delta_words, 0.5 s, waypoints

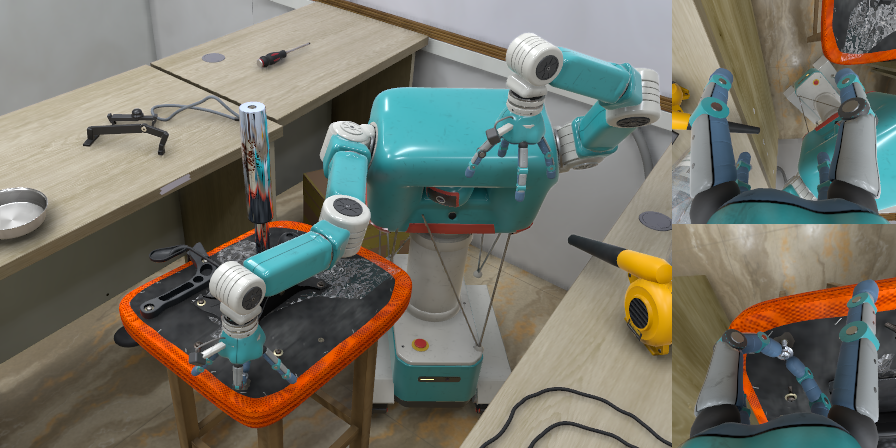R -140 951 833, -1 100 1, 8 -1 100, 12, tips 0 -13 111, 87 0 116, 0 13 111, -87 0 116. L 329 642 1048, 0 100 0, -100 0 -1, 126, tips 0 73 123, 73 0 123, 0 -73 123, -73 0 123. Camera 1604, 2 59 81, 100 -3 0

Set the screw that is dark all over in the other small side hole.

R left 4 up 28 away 3 tipaway 0 open 18t500491500i506500496m500509500r494500496 L right 0 tipaway 0
